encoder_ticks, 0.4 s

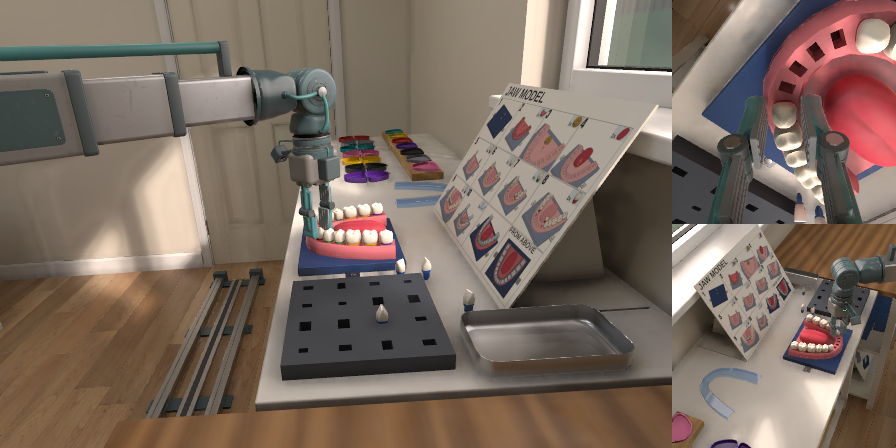R joints 58 89 86 85 0 -89 76, 382 -535 61, -1 0 -100, 72 -70 -1, 24. Torso joints 610. Base. Camera -336 -573 338, 93 1 -36, -1 -100 -6
2709,3061,86,85,2044,1031,2915,24,610,0,0,2048

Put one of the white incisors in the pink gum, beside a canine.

2759,3088,92,92,2069,1016,3019,24,610,0,0,2048
